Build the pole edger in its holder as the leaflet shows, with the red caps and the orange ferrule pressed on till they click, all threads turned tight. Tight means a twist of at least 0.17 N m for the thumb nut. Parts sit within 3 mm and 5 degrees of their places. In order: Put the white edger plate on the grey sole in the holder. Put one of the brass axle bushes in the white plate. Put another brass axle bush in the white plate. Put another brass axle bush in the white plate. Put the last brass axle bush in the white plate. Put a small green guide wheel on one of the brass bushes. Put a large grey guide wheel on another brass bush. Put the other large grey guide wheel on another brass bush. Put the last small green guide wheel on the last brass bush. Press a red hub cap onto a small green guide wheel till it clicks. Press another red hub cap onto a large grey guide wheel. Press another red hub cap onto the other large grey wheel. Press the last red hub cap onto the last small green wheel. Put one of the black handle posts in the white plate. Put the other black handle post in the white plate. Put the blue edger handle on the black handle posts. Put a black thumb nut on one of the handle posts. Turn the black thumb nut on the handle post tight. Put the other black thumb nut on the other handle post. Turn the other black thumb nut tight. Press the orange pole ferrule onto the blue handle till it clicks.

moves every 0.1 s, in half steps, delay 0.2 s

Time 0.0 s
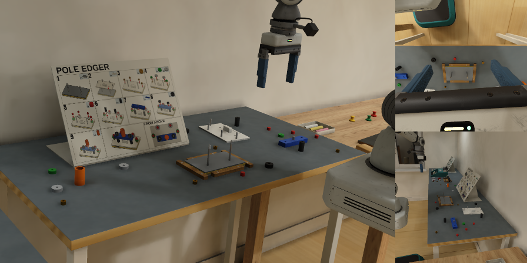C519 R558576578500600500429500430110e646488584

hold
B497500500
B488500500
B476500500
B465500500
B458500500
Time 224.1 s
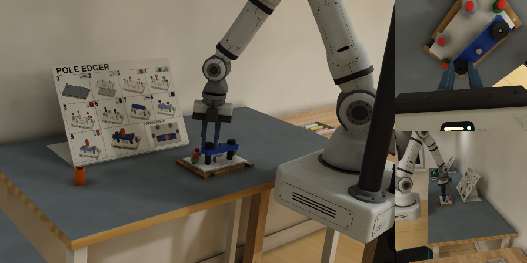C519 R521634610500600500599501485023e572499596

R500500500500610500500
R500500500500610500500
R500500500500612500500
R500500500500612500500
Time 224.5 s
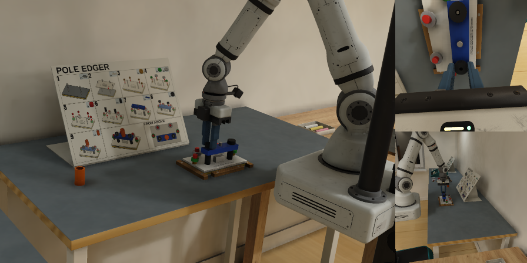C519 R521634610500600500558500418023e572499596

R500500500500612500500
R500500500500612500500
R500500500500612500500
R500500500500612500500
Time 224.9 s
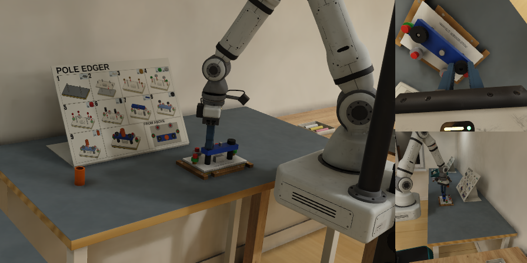C519 R521634610500600500481500402023e572499596

R500500500500612500500
R500500500500612500500
R500500500500610500500
R500500500500610500500
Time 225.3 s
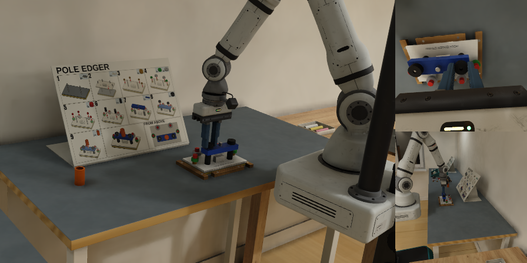C519 R521634610500600500416500445023e572499596

R500500500500612500500
R500500500500612500500
R500500500500612500500
R500500500500612500500
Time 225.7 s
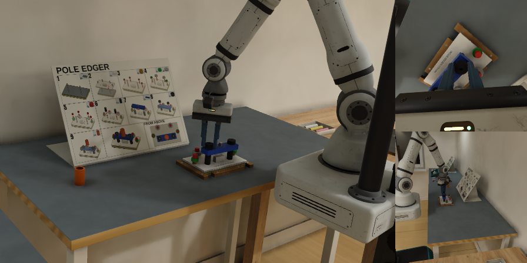C519 R521634610500600500402500522023e572499596

R500500500500612500500
R500500500500612500500
R500500500500604500500
R500500500500566500500
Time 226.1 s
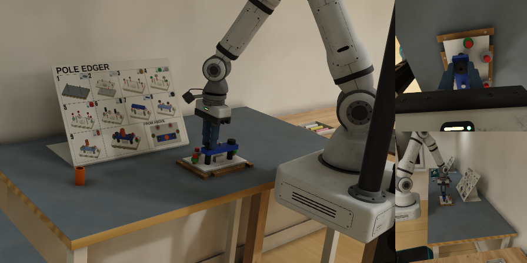C519 R521634610499600500448500586023e572499596

R500500500500526500500
hold
hold
R500500500500500500510
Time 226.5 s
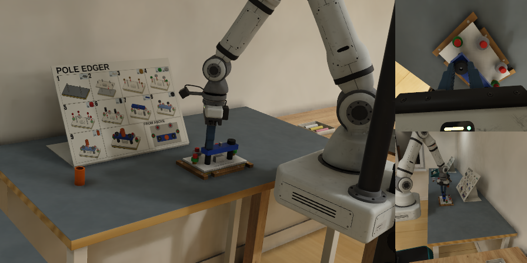C519 R521634610499600500495500600023e572499596

hold
hold
hold
R500500500500492500500
R500500500500456500500
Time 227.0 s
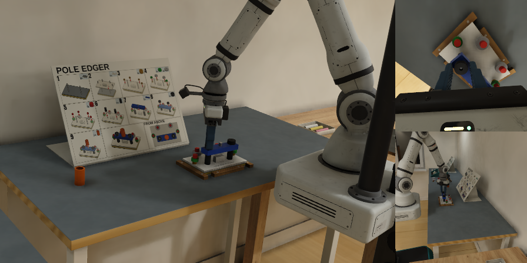C519 R521634610499600500496500600033e572499596

R500500500500416500500
R500498500500394500500
R500498500500388500500
R500500500500388500500
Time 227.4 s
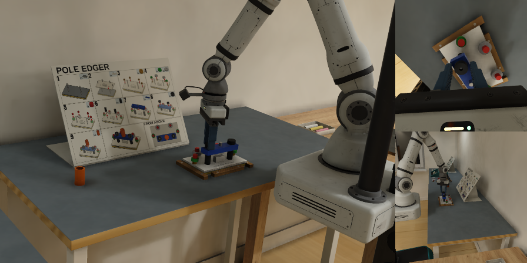C519 R521634610499600500466500594033e572499596

R500500500500388500500
R500500500500388500500
R500500500500388500500
R500500500500388500500
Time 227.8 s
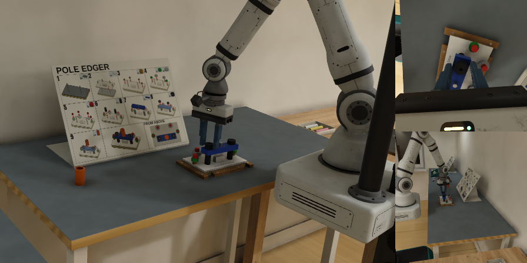C519 R521634610499600500409499541033e572499596

R500500500500388500500
R500500500500390500500
R502500499500390500500
R500500500500388500500
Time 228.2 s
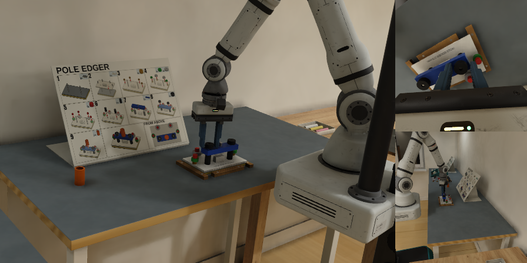C519 R521634610499600500407499462033e572499596

R500498500500388500500
R500498500500388500500
R500500500500388500500
R500500500500388500500
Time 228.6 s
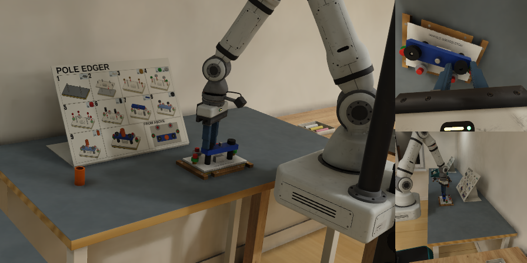C519 R521634610499600500463500407033e572499596

R500500500500390500500
R500500500501390502500
R500500500501388502500
R500500500500388500500
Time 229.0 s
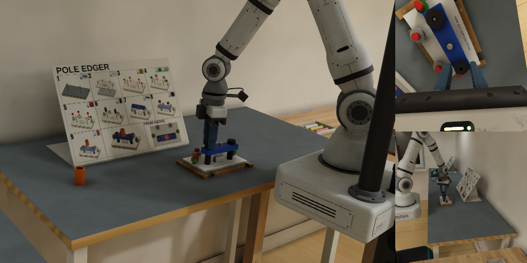C519 R521634610500600500541500409033e571499596

R500498500502388499500
R501500502500388500500
R502500499500388500500
R500500500500390500500
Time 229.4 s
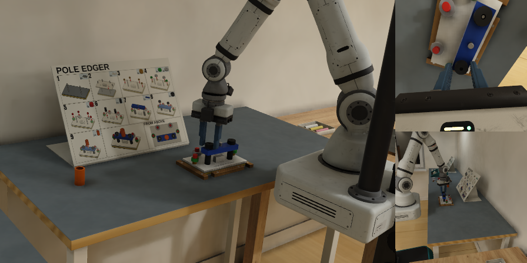C519 R521634610500600500594500466033e571499596

R500498500500390500500
R500500500500388500500
R500500500500396500500
R500500500500434500500
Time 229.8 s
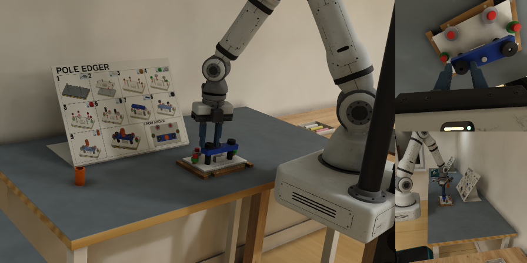C519 R521634610500600500590500544033e571499596

R500498500500474500500
hold
R500500500500500500467
hold
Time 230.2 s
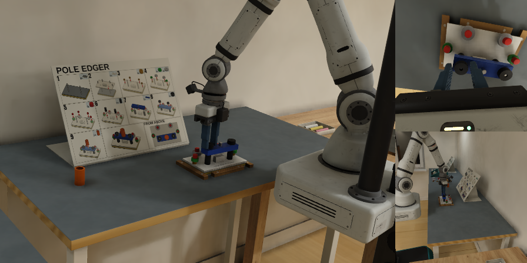C519 R521634610500600500558500582033e571499596

hold
hold
hold
hold
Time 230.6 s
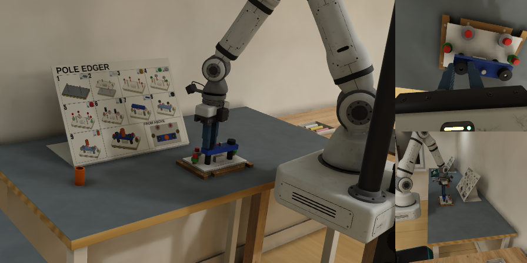C519 R521634610500600500558500582023e571499596

R500500500500508500500
R500500500500544500500
R500500500500584500500
R500500500500606500500
